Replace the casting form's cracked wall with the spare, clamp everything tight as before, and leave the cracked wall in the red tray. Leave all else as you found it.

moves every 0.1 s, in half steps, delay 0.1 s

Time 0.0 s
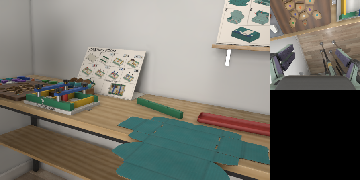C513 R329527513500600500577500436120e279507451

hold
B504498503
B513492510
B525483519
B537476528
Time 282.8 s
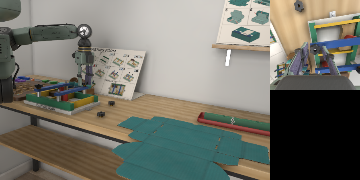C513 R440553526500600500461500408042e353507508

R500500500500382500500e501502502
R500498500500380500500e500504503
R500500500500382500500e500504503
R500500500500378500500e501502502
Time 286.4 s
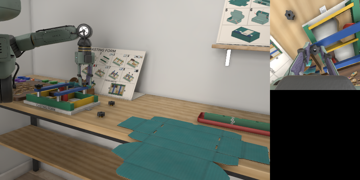C513 R440553526500600500412500452031e354515512

R500500503500622500500e501504502
R500500503500622500500e499496498
R500500503500620500500e501504502
R500500503500622500500e499496498
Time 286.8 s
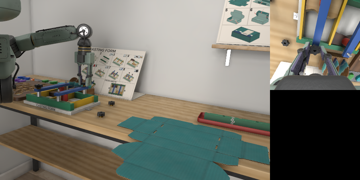C513 R440553526500600500412500548031e354516513

R500500503500620500500e500508503
R501500502500612500500e504522509
R501500502500572500500
hold
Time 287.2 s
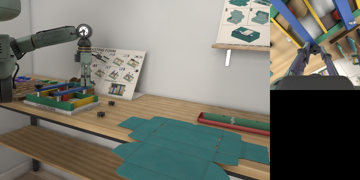C513 R440553526500600500465500594031e354518513

hold
hold
R501500502499494498511
R501500502499482498500
R501500502500442500500e493478490
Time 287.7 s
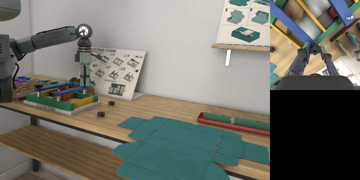C513 R440553526500600500469500595032e355519514

R500500500500402500500e491458482
R500500500500382500500
R500500500500380500500e494454479
R500500500500380500500
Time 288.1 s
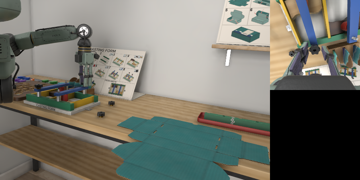C513 R440553526500600500414500551042e353510510

R499498498500378500500e496478488
R500500500500380500500e499498498
R500500500500380500500e500498500
R500500500500378500500e501502502
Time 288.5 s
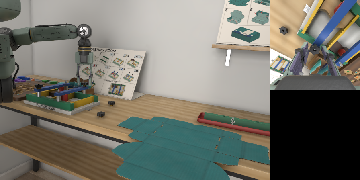C513 R440553527500600500406500466042e353507508

R500500500500376500500e500496497
R500500500500378500500e501504502
R500498500500378500500e501500502
R502500499500380500500e501502502
